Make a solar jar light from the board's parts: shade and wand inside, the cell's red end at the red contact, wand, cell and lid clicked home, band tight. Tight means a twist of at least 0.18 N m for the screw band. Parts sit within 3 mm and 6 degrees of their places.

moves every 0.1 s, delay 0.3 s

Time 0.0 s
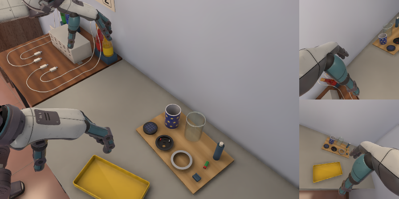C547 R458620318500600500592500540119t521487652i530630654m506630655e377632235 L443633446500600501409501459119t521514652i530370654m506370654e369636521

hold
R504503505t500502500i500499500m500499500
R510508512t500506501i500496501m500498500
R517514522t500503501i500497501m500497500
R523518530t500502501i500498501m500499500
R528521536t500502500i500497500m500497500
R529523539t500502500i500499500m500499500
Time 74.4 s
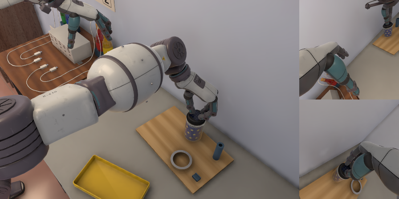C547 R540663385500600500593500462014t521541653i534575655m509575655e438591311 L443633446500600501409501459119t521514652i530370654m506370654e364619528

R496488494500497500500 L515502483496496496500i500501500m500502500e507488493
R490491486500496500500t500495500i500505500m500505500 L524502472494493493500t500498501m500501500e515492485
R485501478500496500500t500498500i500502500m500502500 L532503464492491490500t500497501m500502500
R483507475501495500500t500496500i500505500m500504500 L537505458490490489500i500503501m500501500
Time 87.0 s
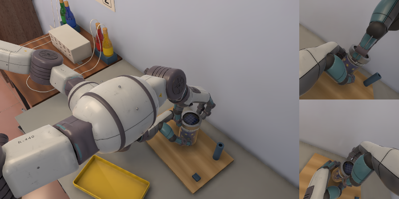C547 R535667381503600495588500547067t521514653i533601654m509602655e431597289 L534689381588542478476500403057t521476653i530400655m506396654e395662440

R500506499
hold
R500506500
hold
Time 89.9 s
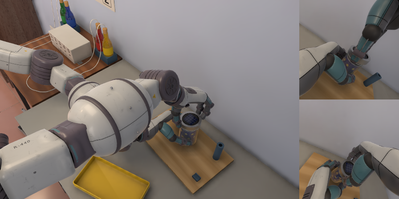C547 R534668381510599494587494548067t521514653i533601654m509602655e430597287 L535689381588542478476500403057t522476653i530400655m506396654e395662441

R500501500503500502500
R500501500502500501500
R500502500
R500502500
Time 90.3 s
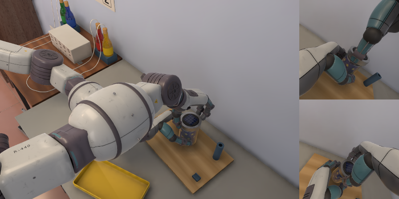C547 R534668380508600498588494548067t521514653i533601654m509602655e429598286 L535689381588542478476500403057t522476653i530400655m506396654e395662441

hold
R500502500
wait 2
R500502500501514500500t501516499i500493500m499491498e503510501
R500503501501527500500t501517499i500492500e506518504
R500503501500534500500e509515511
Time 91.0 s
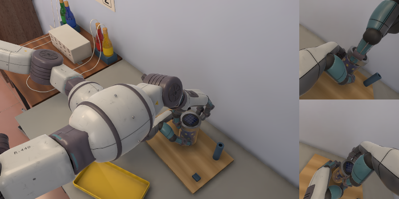C547 R534669381507600500588494548067t521514653i533601654m509602655e429599286 L535689381588542478476500403057t522476653i530400655m506396654e395662441

R500503501499540500500
R500504502499546499500e516496534
R500504502499549499500e519497544
R501504501499550500500
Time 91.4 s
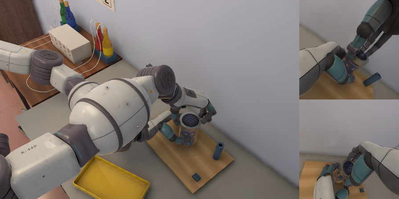C547 R534669381506600499599495511067t521515653i534601655m509602654e431604288 L535689381588542478476500403057t522476653i530400655m506396654e395663441

R502504501499551501500
R501504501498549501500
R500504501498533501500
hold
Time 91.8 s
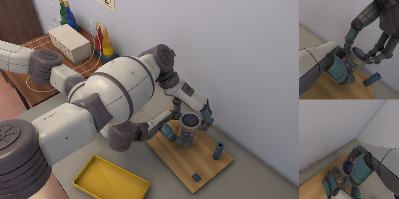C547 R534669381504600497582495443067t521515653i534601655m509602654e438602304 L534689381588542478476500403057t522476653i530400655m506396654e395662441

hold
R499504500498500500500
hold
hold
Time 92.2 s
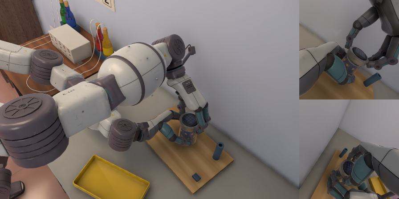C547 R534669381502600496554495416067t521515653i534601655m509602654e442602321 L534689381588542478476500403057t522476653i530400655m506396654e395662441

R500501500500500500500
hold
hold
R500501500
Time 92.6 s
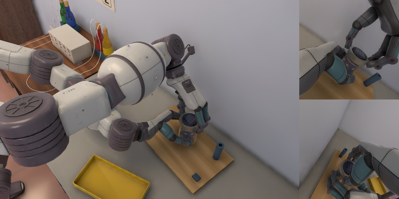C547 R534668381503600494554494416067t521515653i534601655m509602654e442602322 L534689381588542478476500403057t522476653i530400655m506396654e395662441

R500500500
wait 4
Rt501508500i499496500m500495500
Rt500501500i500499500m500499500
Rt500499500i500501500m500501500
hold
Rt500499500i500501500m500501500
Ri500501500m500501500
Rt500495500i500505500m500505500
Rt500493500i500508500m500507500
Rt500495500i500505500m500505500
Rm500501500
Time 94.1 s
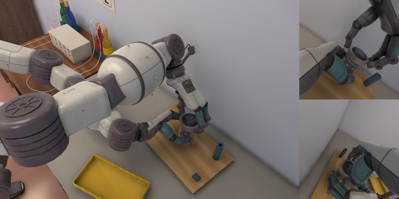C547 R534668381503600494554494416071t521513653i534604655m509605655e442602322 L534689381588542478476500403057t522476653i530400655m506396654e395662441

R500501500500489501500
R500503499501469501500
R499503497502455501500
R499500497503450501500e482505441
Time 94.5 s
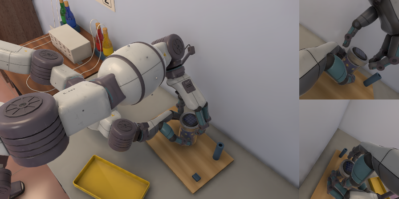C547 R534668381503600494554494416083t521507653i534610655m509610655e442602322 L535689381588542478476500403057t522476653i530400655m506396654e395662441

R499499498503450501500
R500499499503451501500
R500499499503454501500e485500467
R500499499502460501500e488489480
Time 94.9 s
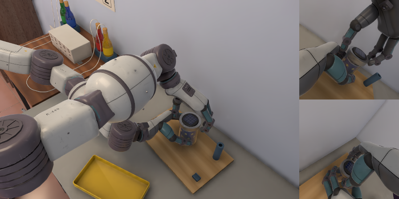C547 R534670381503600496591496459083t521507653i534610655m509610655e438601304 L534689381588542478476500403057t522476653i530400655m506396654e395662441

R501498499502465501500 Lt501476495m501508499
R501499500502467501500
R502498499502467501500
R501499499502467500500
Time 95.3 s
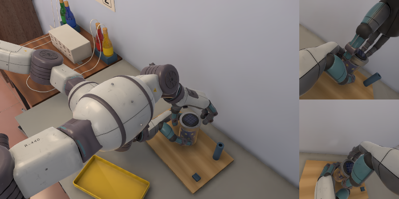C547 R534670381501600498597499523083t521507653i534610655m509610655e432600290 L535689381588542478476500403057t522476653i530400655m506397654e395662441

R501499499502468500500
R501500499501468500500
R501500500501467500500
R500501500500465501500
